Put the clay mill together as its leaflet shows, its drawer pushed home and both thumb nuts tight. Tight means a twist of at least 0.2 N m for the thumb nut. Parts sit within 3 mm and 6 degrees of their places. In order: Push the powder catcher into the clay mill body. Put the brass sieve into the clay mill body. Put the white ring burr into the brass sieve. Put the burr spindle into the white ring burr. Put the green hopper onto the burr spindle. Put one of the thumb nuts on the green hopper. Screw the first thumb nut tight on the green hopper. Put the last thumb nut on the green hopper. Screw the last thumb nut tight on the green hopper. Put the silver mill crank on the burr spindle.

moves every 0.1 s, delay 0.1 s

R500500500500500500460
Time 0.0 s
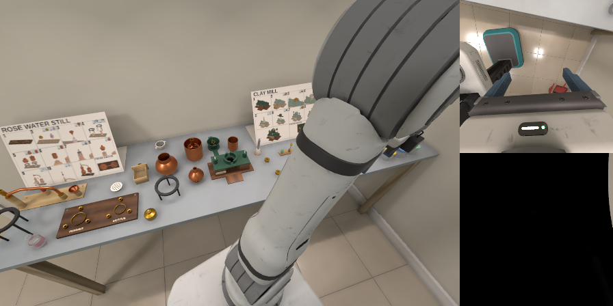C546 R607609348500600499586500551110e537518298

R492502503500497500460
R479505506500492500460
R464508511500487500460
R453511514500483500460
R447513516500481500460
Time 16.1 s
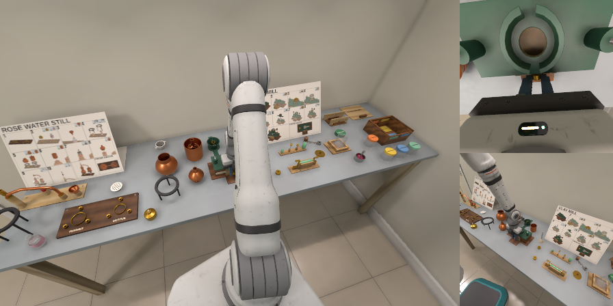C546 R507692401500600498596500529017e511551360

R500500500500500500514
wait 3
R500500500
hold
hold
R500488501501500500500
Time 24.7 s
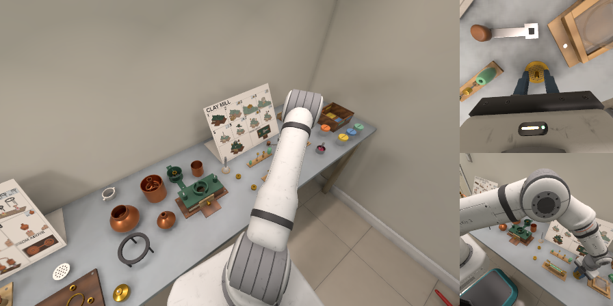C546 R578696439500600500599500512028e552579371

hold
R500500500
hold
hold
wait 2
R500487500
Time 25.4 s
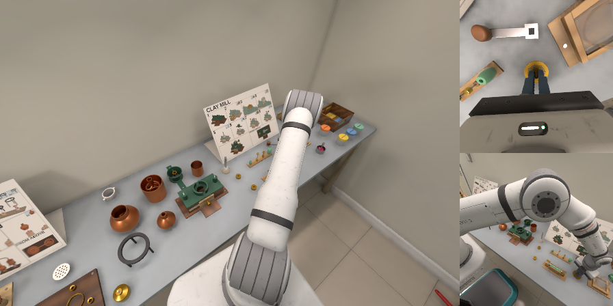C546 R578696439500600500599500512008e552579371

R500472500
R499455500
R496448498
R485450491
R472459483
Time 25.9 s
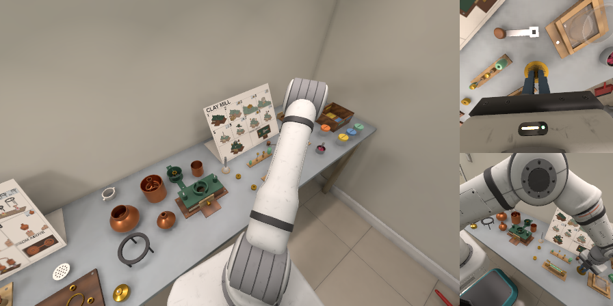C546 R576676437500600501599500512008e549565365

R460472477
R454482474
R452490471
R451492471
R451493471
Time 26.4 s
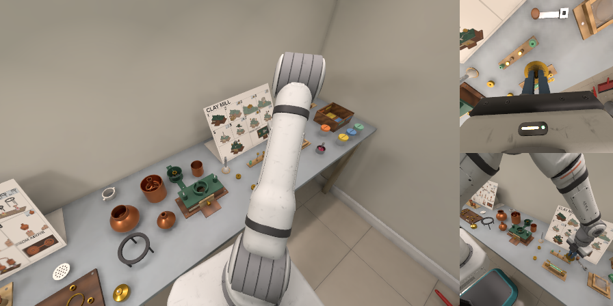C546 R554666424501600501599499512008e536547355

R451493471
R451493471
R450493471
R450493471
R451493471
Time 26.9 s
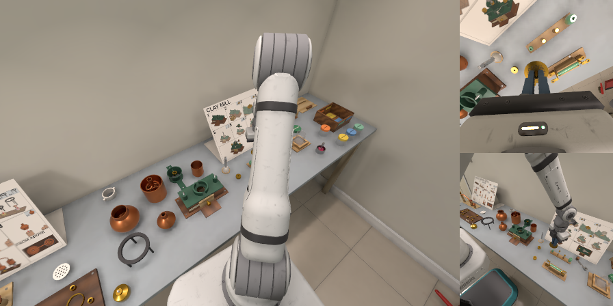C546 R529663409501600501599499512008e523537345

R451492471
R451492471
R451493471
R451493471
R451493471
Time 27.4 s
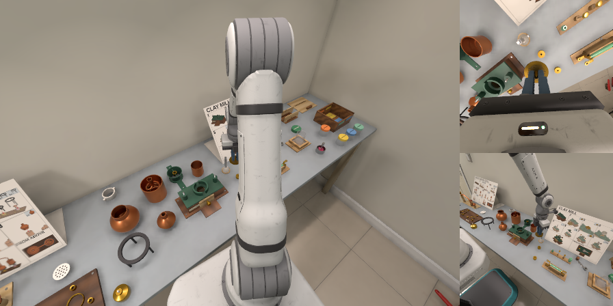C546 R504659394501600501599499512008e512529335

R451493471
R451493471
R452494471
R454501470
R459511473
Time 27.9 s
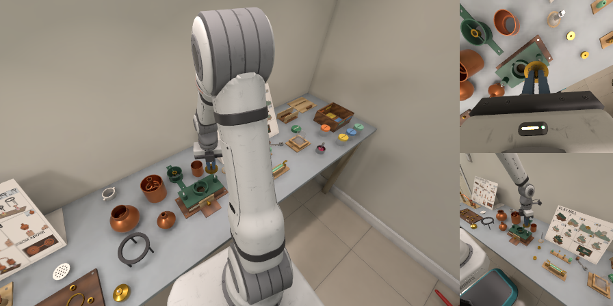C546 R480657379501600501599499512008e502526325

R472527481
R485538490
R495535497
R499524499
R500511500500500500500
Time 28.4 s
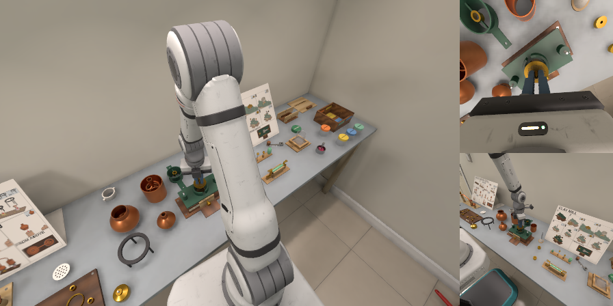C546 R472671373500600500599500512008e494531331

hold
hold
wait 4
R500501499
R500503499
R500505500
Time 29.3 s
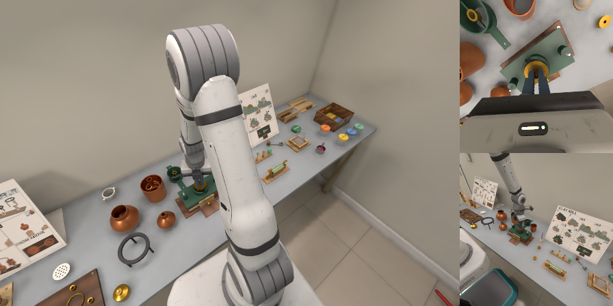C546 R472673373500600500599499512008e492533334

R500505500
R500505500
R500505499
R500505500
R500505500
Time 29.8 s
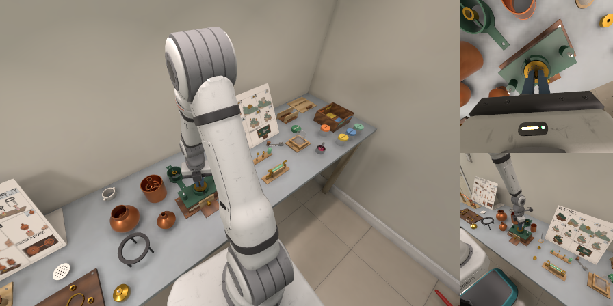C546 R472675373500600500599500512008e491534335

R500505500
R500505500
R500505500
R500505500
R500505500
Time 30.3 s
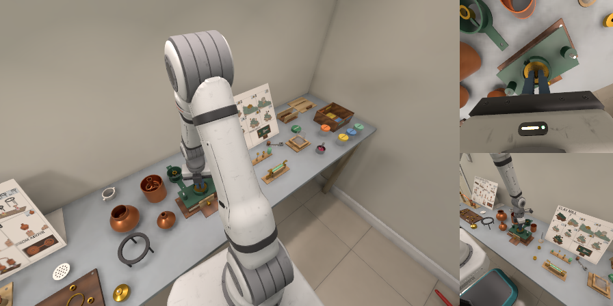C546 R472678373500600500599500512008e490536338

R500505500
R500505500
R500505500
R500503500
hold
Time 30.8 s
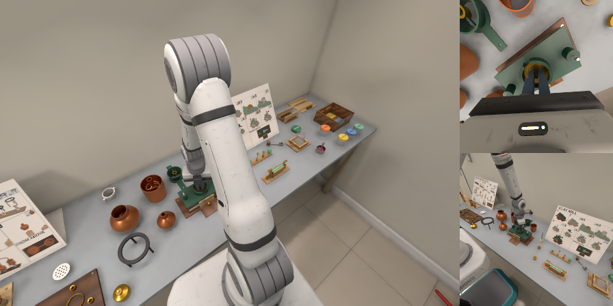C546 R472681373500600500599500512008e489538340

hold
R500501500
hold
R500502500
hold
R500500500
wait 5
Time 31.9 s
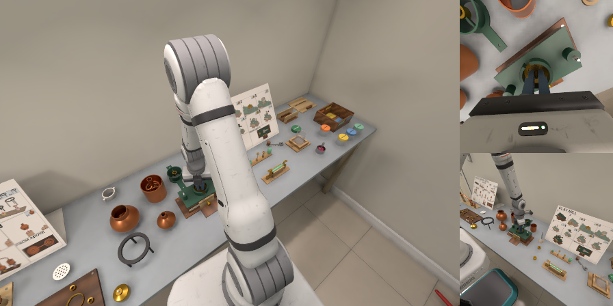C546 R471681373500600500599500512008e489538340

R500500500500500500510
hold
hold
hold
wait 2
R500485499
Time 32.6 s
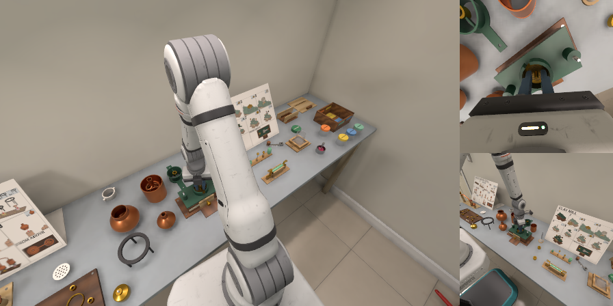C546 R471681373500600500599500512018e489538340

R500470500500501500500
R496454500502503499500
R490450500503504499500
R472459500504505499500
R455473500504506499540
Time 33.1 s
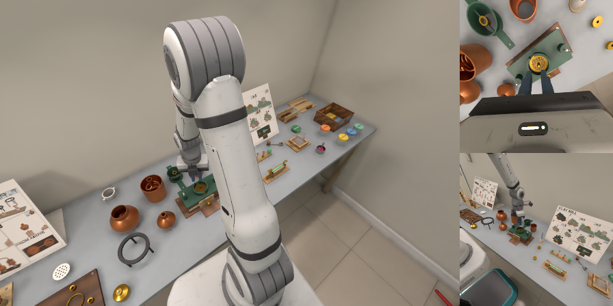C546 R467661374501600504600498507018e494527325

R443487500503505499540
R441494499503505499540
R442498498503505500540
R441499498504505500537
R440499499503504500500
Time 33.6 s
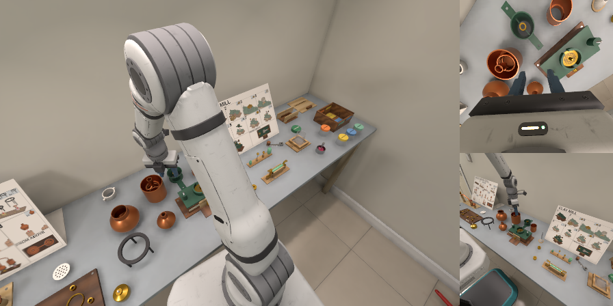C546 R441657373504599510600496498049e484530322

R440498499503504500500
R441498499503504501500
R441498499504504501500
R441499499504505500500
R441499499504505500500
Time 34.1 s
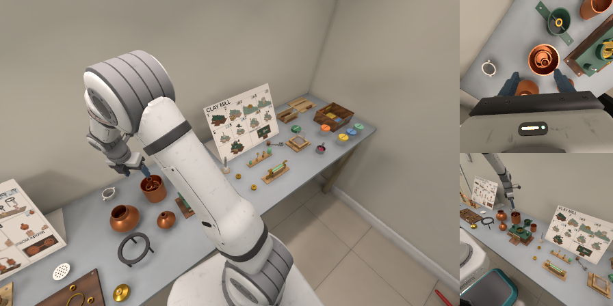C546 R410656372505599516599496490073e467538322

R441499499504504500500
R442500499504504501500
R443507499504505501500
R447517499504505501500
R458532500505505500500
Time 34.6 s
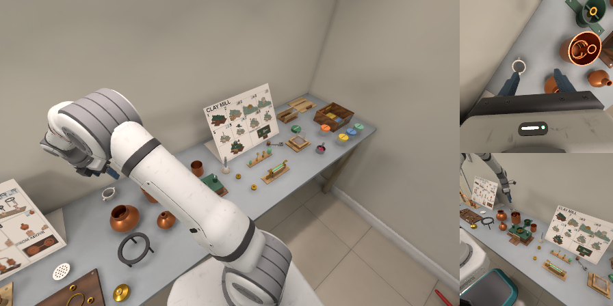C546 R378659372507597522598497480073e446557322

R470545500505506500500
R484551501505505501500
R494550501504504501500
R500539501503503501500
R501526500
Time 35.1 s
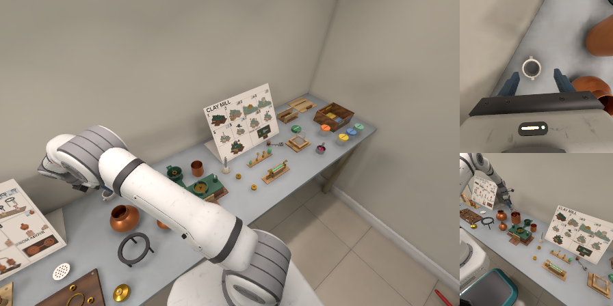C546 R370680372509595528596499473073e436573323

R501512500
hold
hold
hold
hold
R496508504
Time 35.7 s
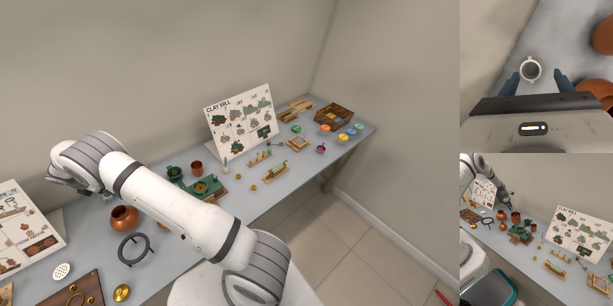C546 R370685372509595529596500472073e435577323

R492517508
R492521508
R495516505
R498508501501499501500
hold
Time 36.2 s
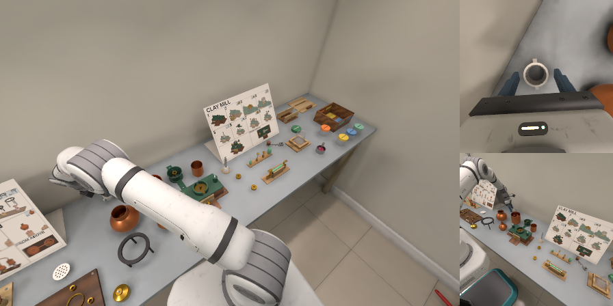C546 R367692375509595529596500472073e432585325

hold
hold
hold
R500500500500500500469
hold
hold
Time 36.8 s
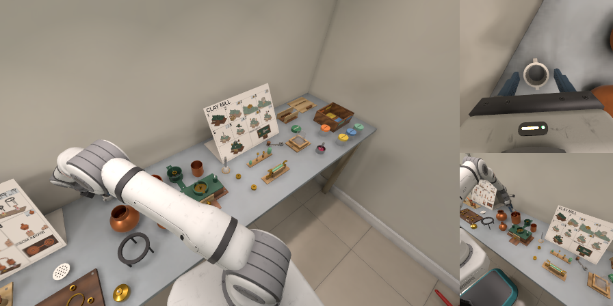C546 R367693375508595530596500473064e432585325

hold
hold
hold
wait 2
R500486500
R500471500499498500500
